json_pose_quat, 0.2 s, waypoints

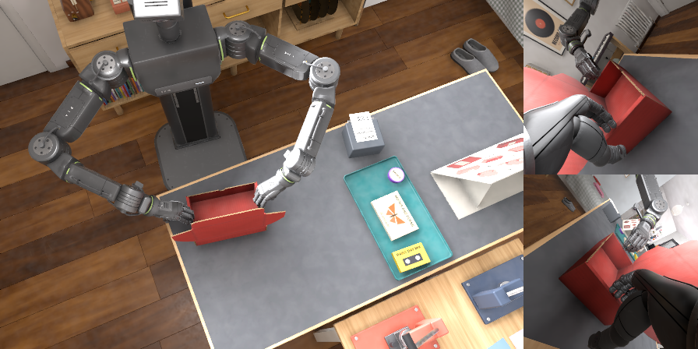R 534 -132 81, 28 7 -96, 13 99 11, 65, tips 12 1 104, 18 79 105, 3 78 104, -10 78 102, -23 78 91. L 555 159 87, 25 -10 -96, 1 100 -10, 28, tips 12 -19 104, 17 -58 105, 3 -59 105, -11 -60 102, -23 -61 92. Base. Camera 961 -18 1440, -34 13 -93, 30 96 3
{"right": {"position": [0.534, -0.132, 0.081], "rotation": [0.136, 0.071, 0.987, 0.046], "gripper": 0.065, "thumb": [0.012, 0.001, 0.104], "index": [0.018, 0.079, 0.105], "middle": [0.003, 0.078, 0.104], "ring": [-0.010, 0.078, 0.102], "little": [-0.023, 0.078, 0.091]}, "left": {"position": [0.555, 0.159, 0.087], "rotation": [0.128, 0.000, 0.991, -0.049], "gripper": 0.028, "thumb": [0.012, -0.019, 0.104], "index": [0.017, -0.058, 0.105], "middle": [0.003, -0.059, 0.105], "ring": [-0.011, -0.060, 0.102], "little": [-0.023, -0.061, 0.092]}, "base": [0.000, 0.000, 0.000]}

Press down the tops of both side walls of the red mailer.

{"right": {"position": [0.535, -0.135, 0.075], "rotation": [0.127, 0.067, 0.989, 0.027], "gripper": 0.067, "thumb": [0.012, -0.004, 0.104], "index": [0.021, 0.077, 0.107], "middle": [0.006, 0.081, 0.107], "ring": [-0.010, 0.083, 0.102], "little": [-0.023, 0.083, 0.089]}, "left": {"position": [0.556, 0.161, 0.076], "rotation": [0.121, 0.001, 0.992, -0.037], "gripper": 0.037, "thumb": [0.012, -0.014, 0.104], "index": [0.022, -0.070, 0.107], "middle": [0.003, -0.065, 0.105], "ring": [-0.011, -0.066, 0.102], "little": [-0.023, -0.067, 0.092]}}
